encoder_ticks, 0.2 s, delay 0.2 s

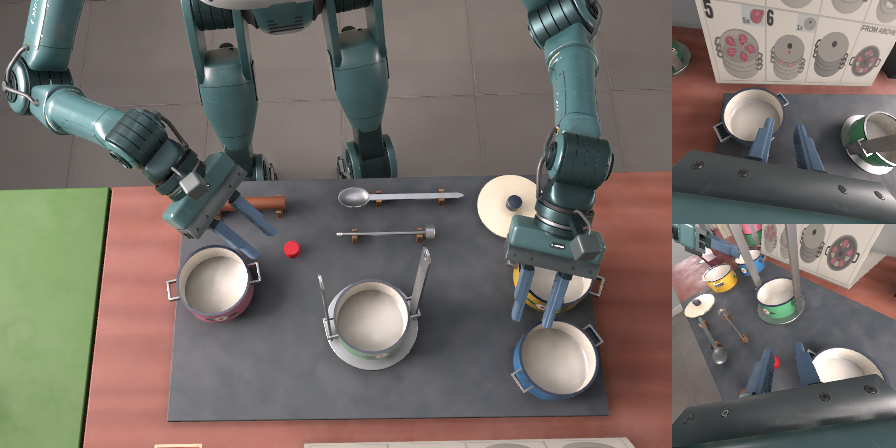R joints 23 32 -28 121 -132 67 -3, 477 -82 97, 52 60 -61, 75 -66 0, 28. L joints 39 35 -24 88 -131 65 -3, 638 259 97, 68 -29 -68, -39 -92 0, 28. Torso joints 403. Base. Camera 841 1 1004, -38 3 -93, 15 99 -3
2306,2416,1726,3423,550,2808,2008,28,2490,2451,1778,3054,555,2785,2009,28,403,0,0,2048

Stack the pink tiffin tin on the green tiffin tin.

2166,2552,1847,3484,666,2718,1941,28,2491,2450,1777,3054,555,2786,2009,28,402,0,0,2048
